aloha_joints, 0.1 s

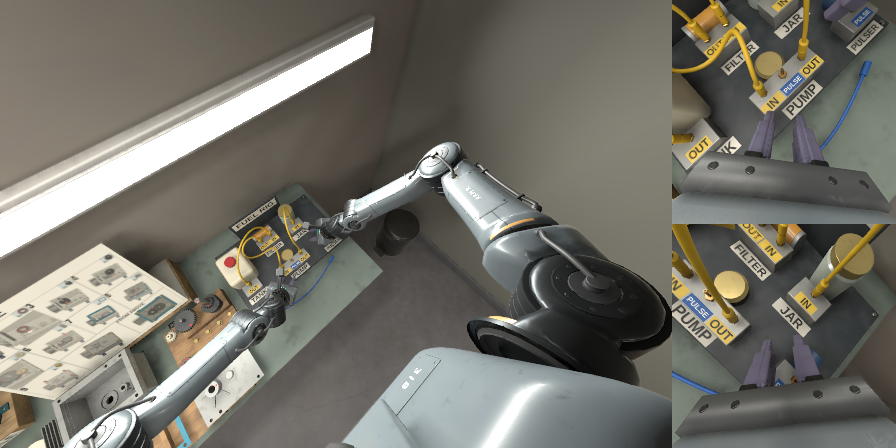R joints 62 40 -117 83 -7 -21 -118, 521 -197 62, 48 25 -84, 78 -57 27, 28. L joints 56 22 -114 86 -9 -34 -108, 440 -7 61, 42 -38 -83, -80 -58 -14, 28. Torso joints 674. Base. Camera 205 -40 922, 31 -27 -91, -67 -75 0
[0.971, 0.389, -1.994, 1.509, -0.163, -0.596, -1.881, 0.30, 1.076, 0.692, -2.051, 1.452, -0.128, -0.373, -2.051, 0.30, 0.674, 0.000, 0.000, 0.000]

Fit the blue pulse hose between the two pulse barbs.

[1.015, 0.422, -1.982, 1.541, -0.362, -0.594, -1.845, 0.30, 1.120, 0.670, -2.083, 1.511, -0.265, -0.450, -2.081, 0.30, 0.673, 0.000, 0.000, 0.000]
